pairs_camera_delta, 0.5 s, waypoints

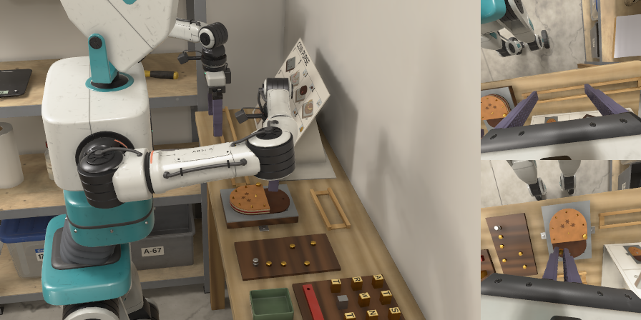R 84 61 1533, 0 85 52, 11 -52 85, 12. L -73 -112 1751, -1 85 53, -15 -52 84, 120. Base. Camera 957, 0 -85 -53

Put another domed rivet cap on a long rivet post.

R: position x=-64 y=-28 z=+53 rotation rx=+0.3 ry=-0.1 rz=+0.2 grip=-12 | L: position x=+0 y=+0 z=+0 | base forward=+0 left=+0 turn_left=+0.0
